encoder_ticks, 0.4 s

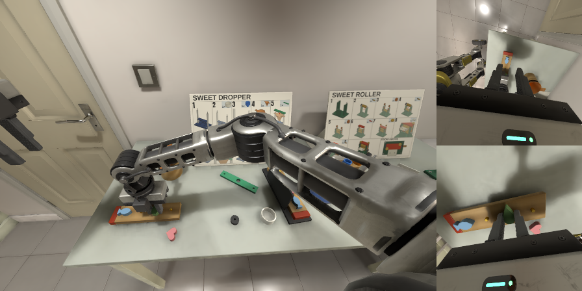R joints 81 -10 -104 71 -95 76 93, 390 121 40, 0 0 -100, -18 -98 0, 21. L joints 119 60 -100 101 -73 102 120, 422 299 308, 0 0 -100, 98 -19 0, 29. Torso joints 480. Base. Camera 122 -21 503, 74 -19 -65, -25 -97 0
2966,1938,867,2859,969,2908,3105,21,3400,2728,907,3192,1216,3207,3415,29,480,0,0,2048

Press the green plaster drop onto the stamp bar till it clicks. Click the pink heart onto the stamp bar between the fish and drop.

2957,1937,861,2852,964,2900,3103,36,3392,2728,907,3211,1213,3195,3415,51,481,0,0,2048
